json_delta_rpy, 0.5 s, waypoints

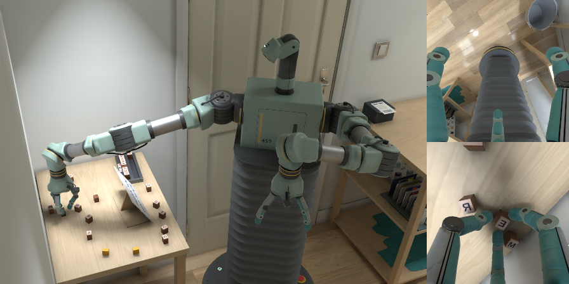R 234 -792 36, 7 4 -100, 54 -84 0, 31, tips 0 -17 147, 23 13 147, -23 13 147. L 487 20 359, 0 0 -100, 50 -87 0, 142, tips 0 82 147, 71 -41 147, -71 -41 147. Base. Camera 1628 -70 1361, -82 -9 -56, -13 99 4

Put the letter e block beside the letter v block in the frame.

{"right": {"position": {"x": -0.3, "y": -0.1, "z": -7.6}, "rotation": {"roll": -0.1, "pitch": -0.1, "yaw": -0.2}, "thumb": {"thumb_x": 0.0, "thumb_y": 0.1, "thumb_z": 0.0}, "index": {"index_x": -0.4, "index_y": -0.2, "index_z": 0.0}, "middle": {"middle_x": 0.2, "middle_y": 0.0, "middle_z": 0.0}}, "left": {"position": {"x": -0.2, "y": 0.3, "z": -0.3}}}
